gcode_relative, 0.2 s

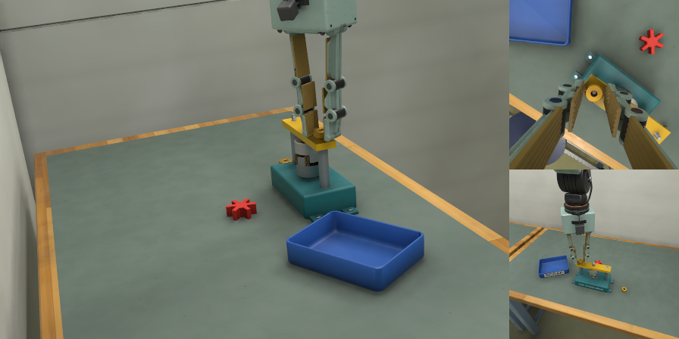R 780 -1 162, 0 0 -100, 48 -88 0, 34. Camera 1197 1045 510, -25 -90 -35, -95 30 -10

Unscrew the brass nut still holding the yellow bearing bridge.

G91 G1 X0.0 Y0.0 Z0.0 A0.0 B0.0 C-11.2 S18.4
